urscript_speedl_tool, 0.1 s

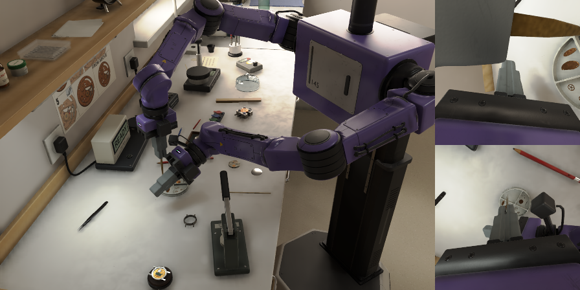R -184 665 900, -3 100 -2, 80 3 60, 2. L -191 717 804, -73 38 -57, 32 93 20, 0. Base. Camera 1674, -2 58 81, 100 4 0

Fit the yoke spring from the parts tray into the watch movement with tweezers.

speedl(in_tool([0.000, 0.000, 0.000, 0.02, -0.02, 0.01]), a=5) # right
rq_move(241) # right
speedl(in_tool([0.000, 0.000, 0.000, 0.00, 0.00, 0.00]), a=5) # left
rq_move(255) # left
set_base([0.000, 0.000, 0.00])
